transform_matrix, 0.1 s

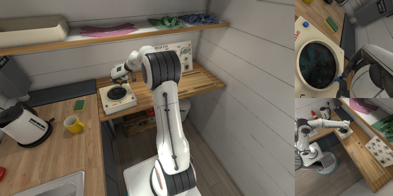R 765 34 130, 36 -10 -93, 36 93 4, 0, tips 25 52 155, 26 80 157, 9 64 89, -14 61 80, -31 60 73. Camera 16 125 725, 63 -27 -73, -40 -92 0
matrix: -0.861 0.357 0.362 0.765 0.345 0.933 -0.098 0.034 -0.373 0.041 -0.927 0.130; gripper: 0.000; thumb: 0.025 0.052 0.155; index: 0.026 0.080 0.157; middle: 0.009 0.064 0.089; ring: -0.014 0.061 0.080; little: -0.031 0.060 0.073

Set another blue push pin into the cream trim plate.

matrix: -0.892 0.253 0.375 0.788 0.256 0.966 -0.041 0.091 -0.373 0.059 -0.926 0.128; thumb: 0.026 0.062 0.150; index: 0.028 0.070 0.151; little: -0.031 0.060 0.072
